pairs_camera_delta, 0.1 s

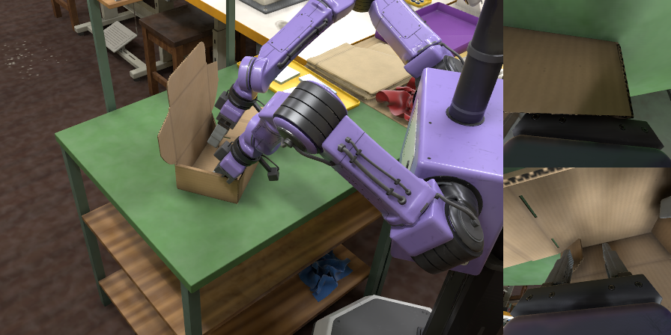R -83 -84 1365, -44 63 64, -32 56 -77, 56. L -97 35 1275, -60 52 61, -32 54 -78, 0. Base. Camera 884, 3 -76 -65

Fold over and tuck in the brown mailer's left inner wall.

R: position x=-25 y=+7 z=-5 rotation rx=-0.2 ry=-0.1 rz=-0.1 grip=-1 | L: position x=-5 y=+6 z=+10 rotation rx=+0.8 ry=-1.1 rz=+0.6 grip=+1 | base forward=+0 left=+0 turn_left=+0.0
